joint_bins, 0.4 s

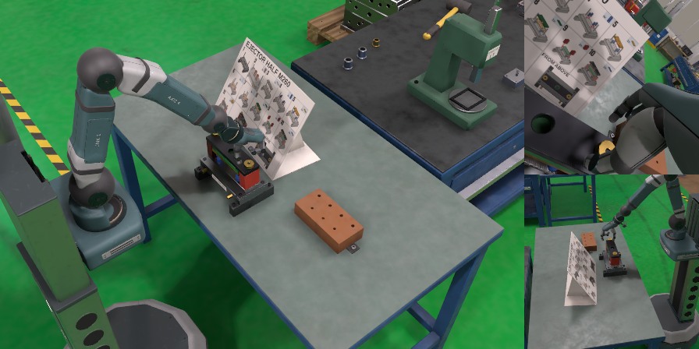R joints 10 9 131 3 0, 517 -64 181, 0 0 -100, 99 -17 0, 38, tips 18 10 125, 15 82 125, 6 43 74. Torso joints 644. Base. Camera -210 -1077 1411, 42 55 -72, 79 -61 -1

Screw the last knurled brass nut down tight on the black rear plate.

133 120 134 130 128 64 126 135 128 128 122 128 128 128 128 128 128 128 128
